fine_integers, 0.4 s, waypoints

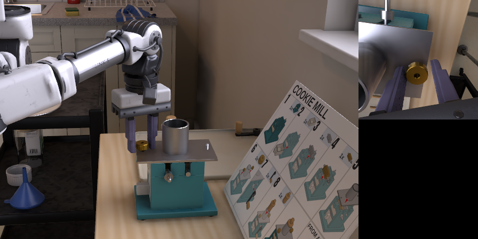R 467 -208 146, 0 1 -100, -100 0 0, 34. Base. Camera 87 -1064 554, 45 82 -35, 88 -47 2
46683,-20782,14572,-22173,22186,75,3431,0,0,0

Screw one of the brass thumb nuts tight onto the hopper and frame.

46722,-20779,14558,-29632,10226,59,3431,-71,22,-1
